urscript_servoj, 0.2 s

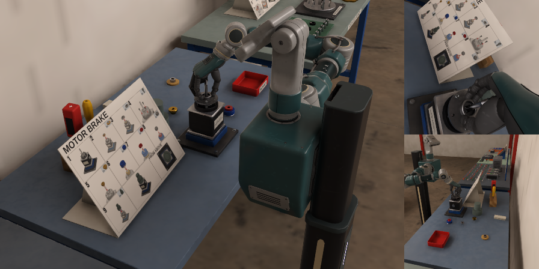R joints 73 92 -62 116 108 -65 -23, 429 -314 942, 1 0 -100, 71 71 0, 28, tips 15 24 124, 25 66 125, 6 68 125, -9 40 60, -21 39 54. Torso joints 578. Base. Camera -279 973 1803, 40 -71 -57, -88 -48 -2
servoj([1.2770, 1.6075, -1.0904, 2.0228, 1.8916, -1.1271, -0.3985])
rq_move(182)
set_thumb([0.015, 0.024, 0.124])
set_index([0.025, 0.066, 0.125])
set_middle([0.006, 0.068, 0.125])
set_ring([-0.009, 0.040, 0.060])
set_little([-0.021, 0.039, 0.054])
set_torso([0.578])
set_base([0.000, 0.000, 0.0000])

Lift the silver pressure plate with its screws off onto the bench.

servoj([1.2902, 1.6056, -1.0714, 2.0208, 1.8999, -1.1520, -0.3887])
rq_move(221)
set_thumb([0.017, 0.048, 0.117])
set_index([0.023, 0.055, 0.122])
set_middle([0.006, 0.054, 0.120])
set_ring([-0.009, 0.040, 0.058])
set_little([-0.021, 0.039, 0.053])
